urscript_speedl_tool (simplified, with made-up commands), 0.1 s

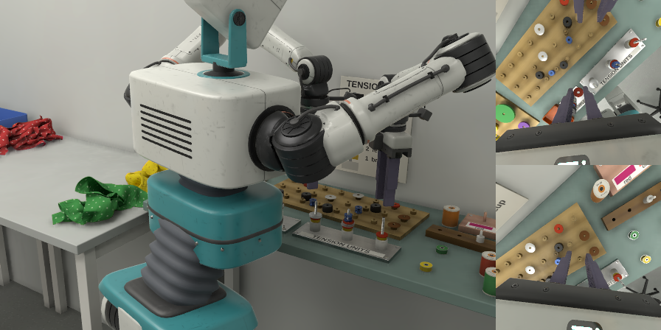R 323 515 1265, -1 100 0, 18 0 -98, 35. L 145 476 1266, 0 100 0, 29 0 -96, 24. Base. Camera 585, 0 33 95, 100 0 0

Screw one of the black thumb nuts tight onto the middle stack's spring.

right: speedl(in_tool([-0.005, -0.152, 0.048, -0.08, 0.00, 1.16]), a=5)
right: rq_move(186)
left: speedl(in_tool([0.026, 0.123, 0.000, 0.00, 0.00, 0.09]), a=5)
left: rq_move(221)
set_base([0.000, 0.000, 0.00])
